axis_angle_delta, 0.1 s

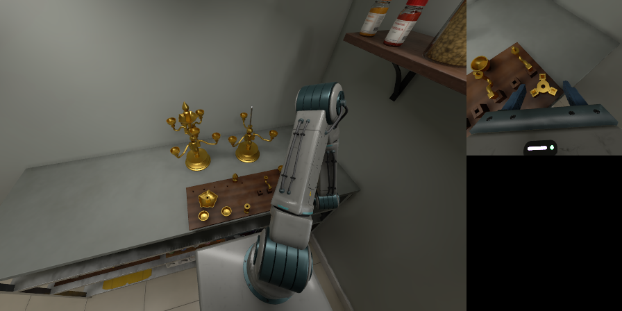R 320 -344 58, 53 -39 -75, -59 -80 0, 76. Base. Camera 0 131 784, 65 -16 -75, -24 -97 0

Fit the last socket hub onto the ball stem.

position: 0.2 0.1 -1.5
base: 0.0 0.0 0.0
